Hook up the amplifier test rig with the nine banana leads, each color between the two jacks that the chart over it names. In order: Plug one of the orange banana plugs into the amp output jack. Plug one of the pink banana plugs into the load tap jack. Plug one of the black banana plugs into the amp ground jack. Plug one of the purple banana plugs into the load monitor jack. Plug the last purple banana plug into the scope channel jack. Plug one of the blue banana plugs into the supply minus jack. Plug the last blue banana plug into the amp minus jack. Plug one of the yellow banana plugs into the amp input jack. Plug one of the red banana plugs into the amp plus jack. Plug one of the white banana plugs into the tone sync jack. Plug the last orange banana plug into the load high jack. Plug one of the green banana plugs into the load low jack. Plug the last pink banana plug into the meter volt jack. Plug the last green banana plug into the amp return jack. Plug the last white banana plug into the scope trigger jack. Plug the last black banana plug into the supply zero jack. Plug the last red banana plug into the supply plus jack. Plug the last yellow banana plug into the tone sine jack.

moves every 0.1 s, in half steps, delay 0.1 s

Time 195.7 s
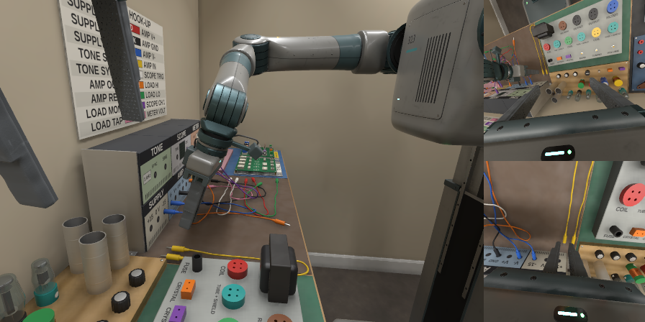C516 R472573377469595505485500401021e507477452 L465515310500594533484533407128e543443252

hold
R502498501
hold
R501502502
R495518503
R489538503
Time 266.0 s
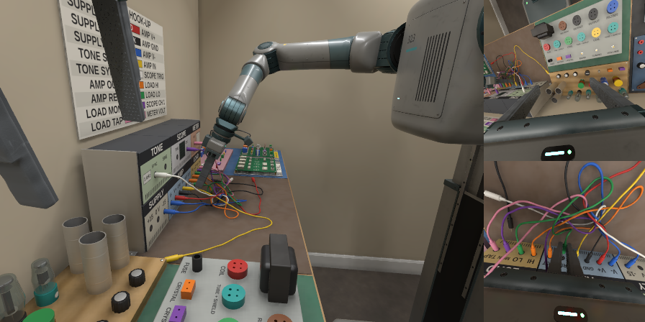C516 R467580452461592503491500400011e526473514 L466515310500594533484533407128e543443251

hold
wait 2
R501498504501500498500
R497498503499500496500
R488498505
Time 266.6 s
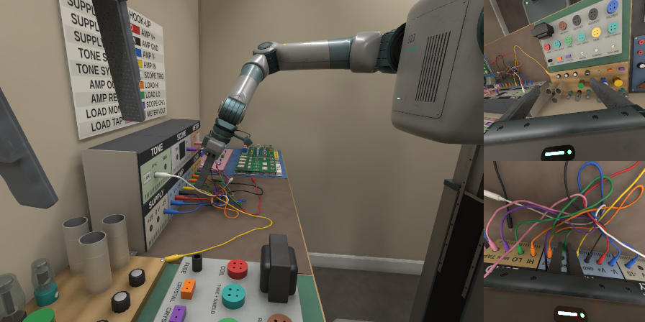C516 R467580452461592504491500400011e526473514 L466515310500594533484533407128e543443251

R481498503
R476498504
R474498503
R472498503
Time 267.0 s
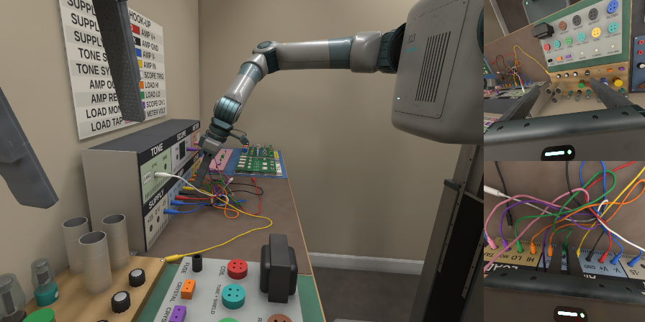C516 R464580453463593503491500400011e525472513 L466515310500594533484533407128e543443251

R469498506
R467498506
R467498506
hold
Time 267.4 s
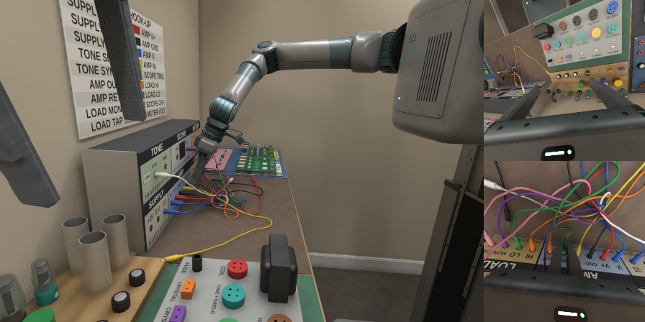C516 R462581453463593503491499400011e524473512 L466515310500594533484533407128e543443251

R480498505
R491498504
R503498503
R505498504
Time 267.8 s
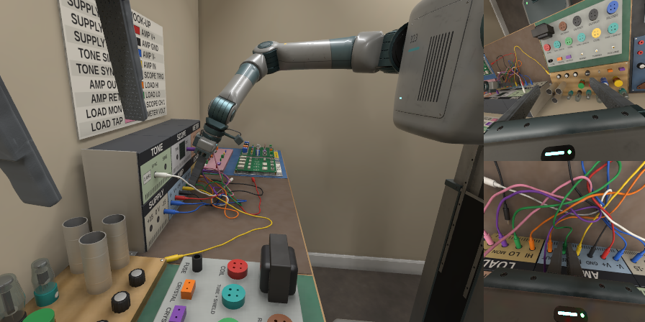C516 R461581453463593503491499400011e524473512 L466515310500594533484533407128e542443252

hold
hold
R504496501
hold
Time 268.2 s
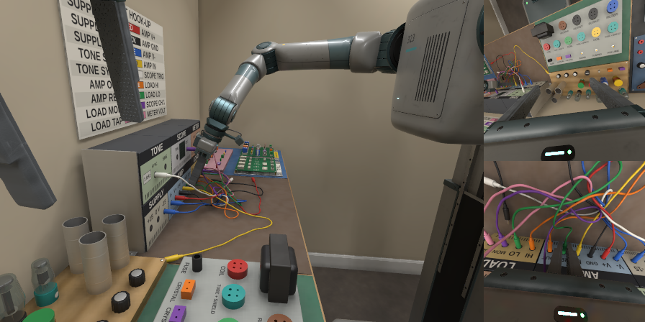C516 R461581453462593503491499400011e524473512 L465515310500594533484533407128e543443251

hold
R504496501501500498510
hold
hold
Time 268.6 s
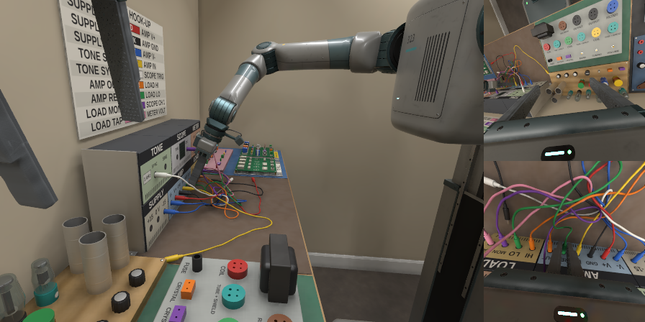C516 R461581453462593503491500400021e524473512 L465515310500594533484532407128e543443251

hold
R506488502
R514466502
R527436501
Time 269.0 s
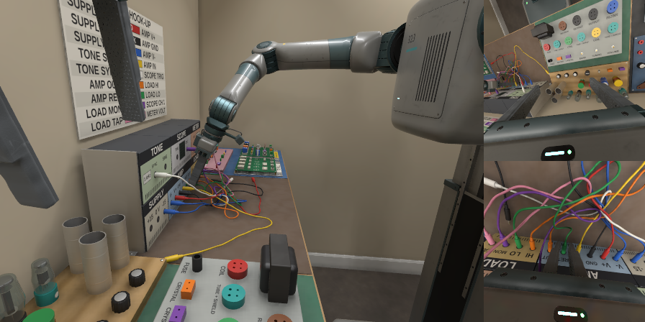C516 R461580453463593503491500400021e525472512 L466515310500594533484533407128e543443251

R540404499e517436521
R551384497e522424525
R554370498e528414526
R555374503501510498500e527422522
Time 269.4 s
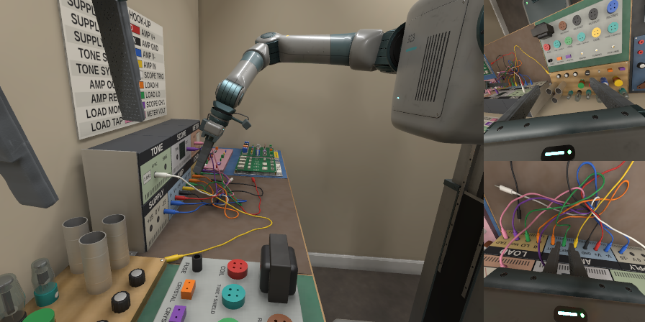C516 R467565452462593503491500400021e527464516 L466515310500594533484533407128e543443251

R555384511501526498500e523428513
R551412518499548498500e511444497
R544446527499566496500
R535476530499576496500
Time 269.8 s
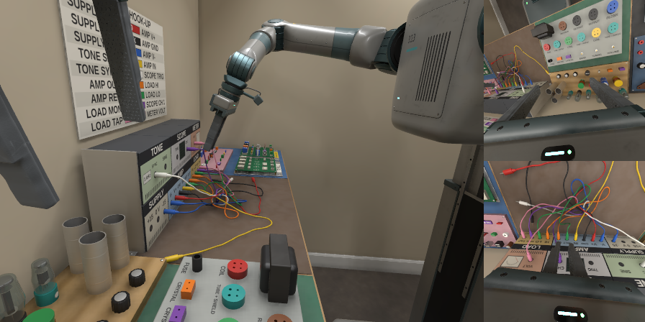C516 R475548454464593509475499403021e532452519 L466515310500594533484533407128e543443251

R530492535499582496500
R527500538499584498500
R525504544499584498500
R524506548499584498500e490512491
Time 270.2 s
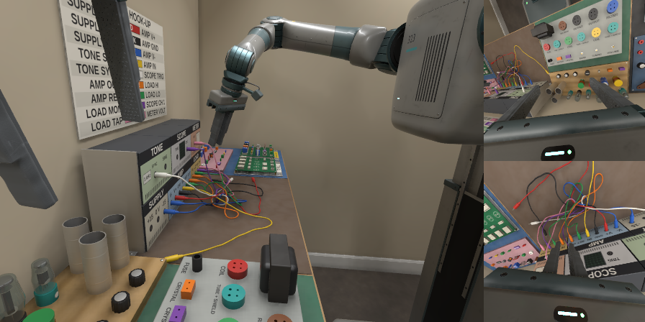C516 R480546459473594522435499424021e530450516 L465515310500594533484533407128e543443251

R523508552499584498500e495510496
R522508554497584497500e499508502
R522512556496584499500
R524520563496584499500
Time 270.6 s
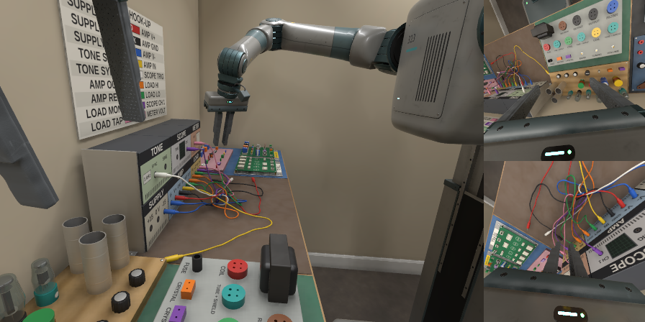C516 R483548467487594531408500462021e529451516 L466515310500594533484533407128e543443251

R526536570498582499500
R529560574498576499500
R527586574498564499500
R526600570498548501500
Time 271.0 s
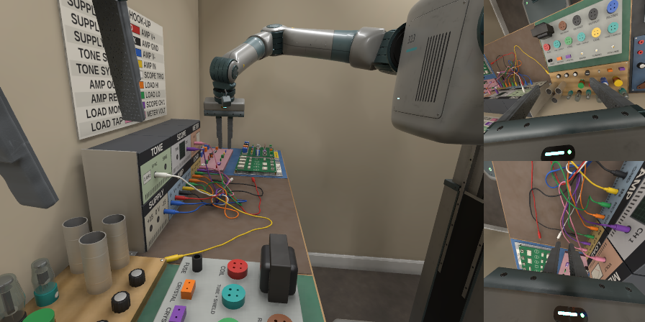C516 R487554478502595531400500506021e531456520 L466515310500594533484533407128e543443251

R523598560499534502500
R518580547499524502500e508542515
R512556530e504530507
R508534517500508500500
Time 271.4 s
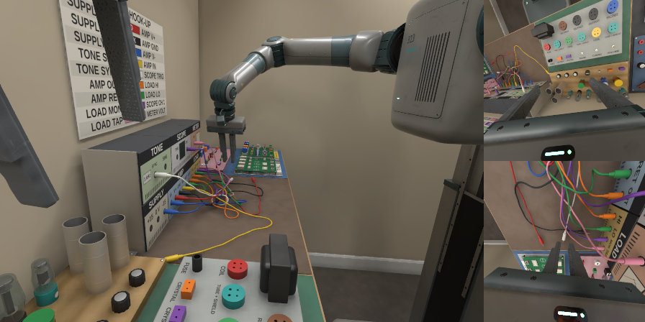C516 R491569487508595530404500526021e534466525 L466515310500594533484532407128e543443251

R506518508500504500500
hold
hold
hold
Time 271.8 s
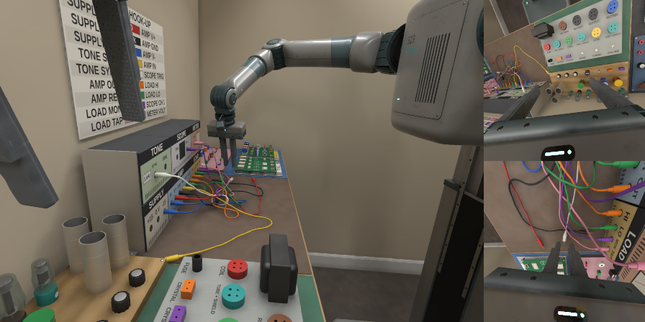C516 R492573488509595530404500529021e535468525 L466515310500594533484533407128e543443251

hold
R502516507
R505536514500502500500
R506556522
R506564522
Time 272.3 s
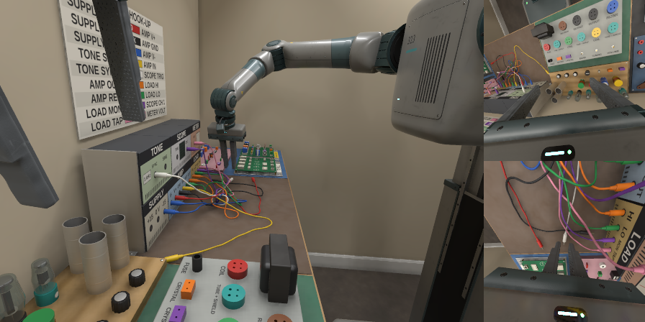C516 R492576489509595530404500529021e535469525 L466515310500594533484533407128e543443251

R505558514
R504548501
R500536494
R500528494
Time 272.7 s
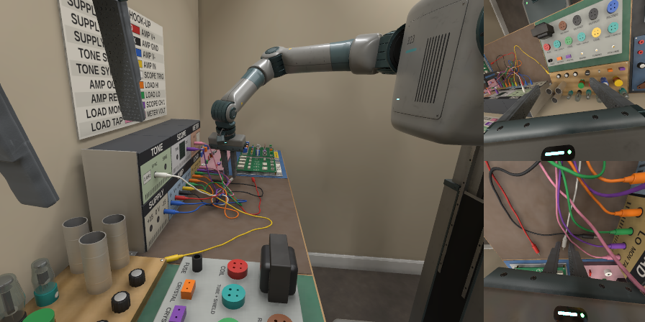C516 R492585491509595529405500530021e535475525 L466515310500594533484532407128e543443251

R501522498
R501518502
R501512502
R501506502
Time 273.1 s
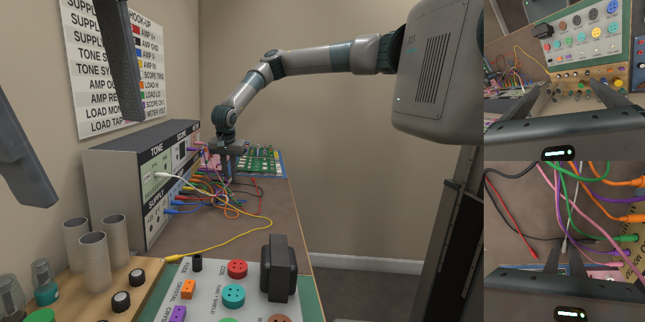C516 R492589491509595529405500530021e534478524 L466515310500594533484532407128e543443251

hold
hold
hold
R501500502500500500479
hold
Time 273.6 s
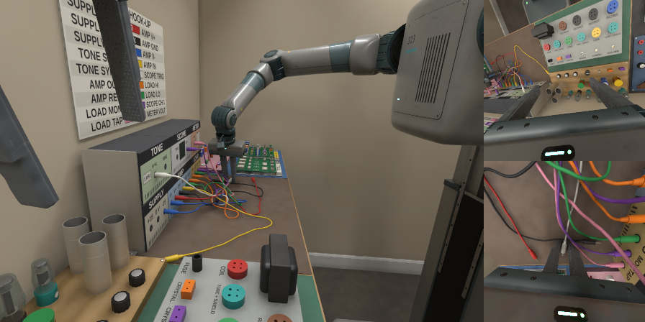C516 R492590491509595530404500530021e534478524 L466515310500594533484532407128e543443251

hold
R504500501
R502488499
R500468492e492480492
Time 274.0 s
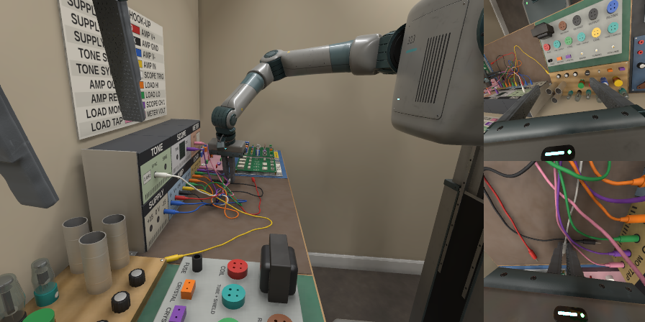C516 R492590491508595529404499530010e534478524 L466515310500594533484533407128e543443251

R497438481
R492408469500498500500
R491388458500494500500
R489376451501488498500
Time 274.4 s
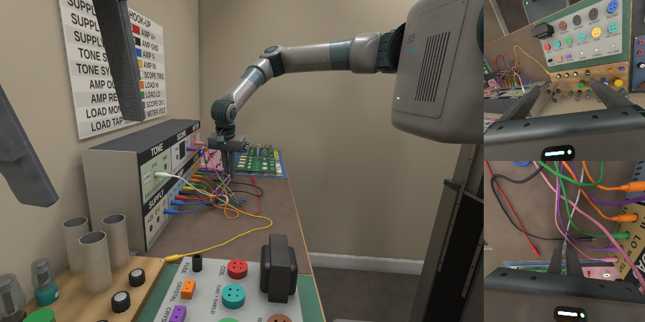C516 R491583489508595530404499529010e533473524 L466515310500594533484532407128e543443251

R489374443501478498500
R488378432501466498500e482426468
R488392424500450500500
R487410418500436500500
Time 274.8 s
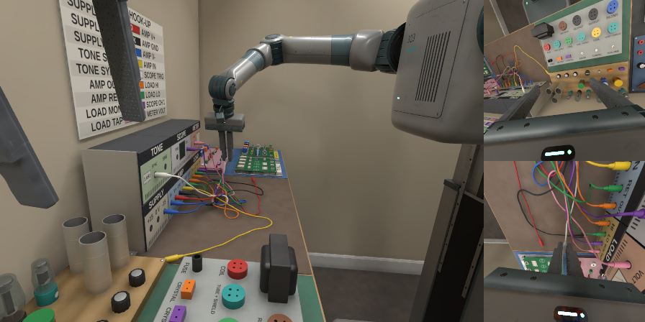C516 R489563480506595530402500519010e532463521 L466515310500594533484532407128e543443251

R485430417500426500500
R483446419500422500500
R480456422500420500500
R479464426500420500500
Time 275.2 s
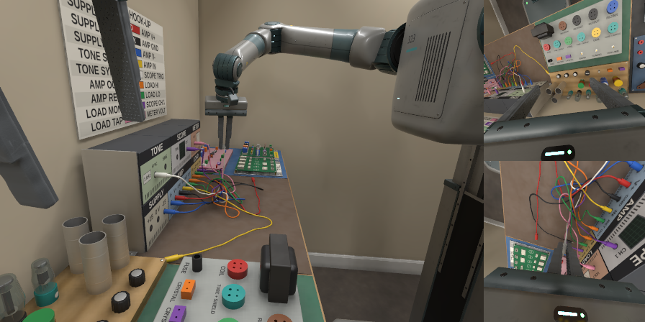C516 R486550466494595531402500481010e528454515 L466515310500594533484533407128e543443251

R477470427500418500500e486476469
R474476429498418499500
R468486429498418499500
R461498431498420499500
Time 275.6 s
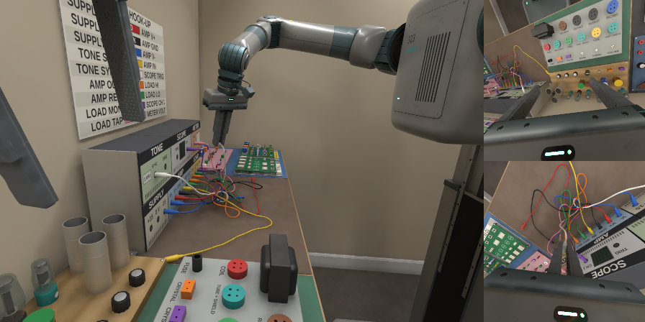C516 R482545454481595525420500440010e526450511 L466515310500594533484532407128e543443251

R453510431499420502500
R447522429499420502500
R446526431499424502500
R451528437499434502500
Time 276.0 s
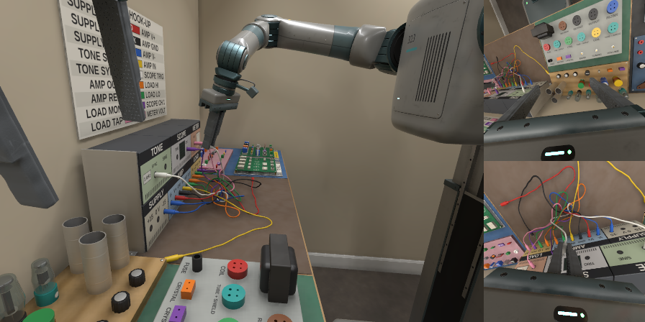C516 R474546443472595514455500411010e524451507 L466515310500594533484532407128e543443251

R460522450499448502500e484518477
R472514465499464502500
R483508481498478499500
R492502490498488499500
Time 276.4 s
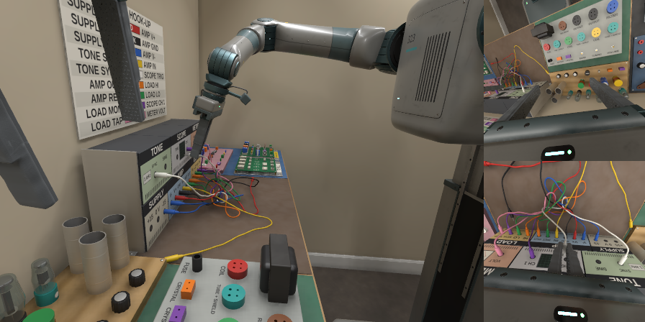C516 R467550434469595504486500401010e521455503 L465515310500594533484533407128e543443251

R497500495
hold
hold
hold
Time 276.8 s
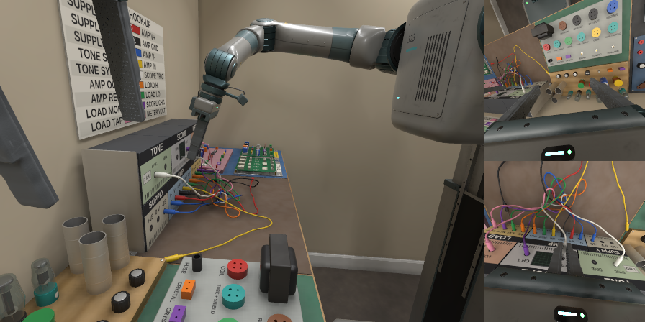C516 R465551432469595502491499400010e520455502 L466515310500594533484533407128e543443251

R499500502501500502500
R495502503501500504500
R488502505501500504500
R480500505
R476498506
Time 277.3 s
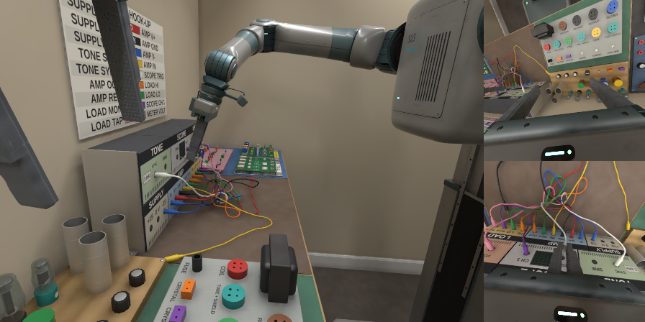C516 R464551432468595503491500400010e520455502 L466515310500594533484533407128e543443251

R474498503
R472498503499500502500
R470498504
R470498504
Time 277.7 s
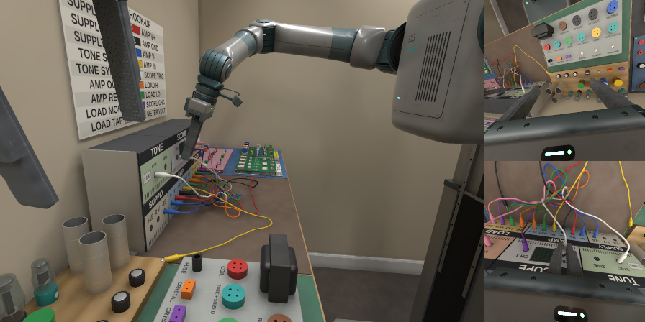C516 R460551433468595503491500400010e519456501 L466515310500594533484533407128e543443251

R467498506
R472498505
R478498504
R489500503
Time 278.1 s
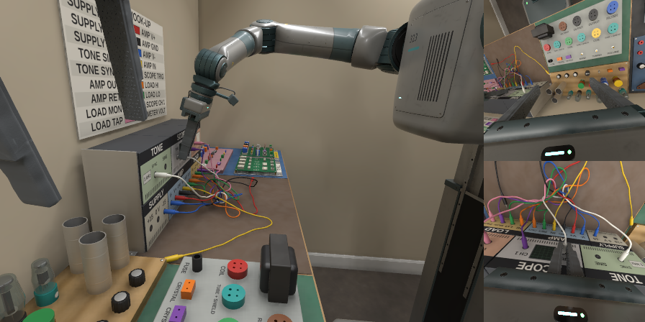C516 R459551433470595503492500400010e519457500 L466515310500594533484533407128e543443252

R501500502
R503500503
hold
hold
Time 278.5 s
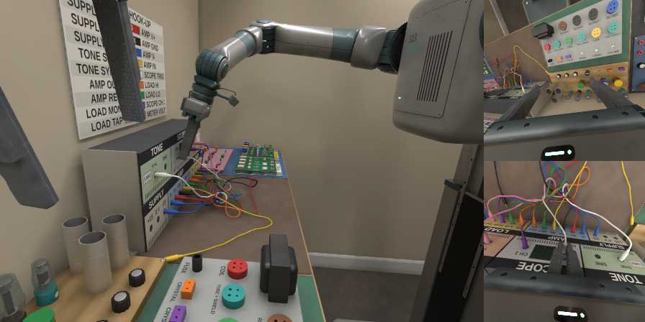C516 R459551433468595503491500400010e519457501 L465515310500594533484533407128e542443252

hold
R501500502499500502510
hold
hold
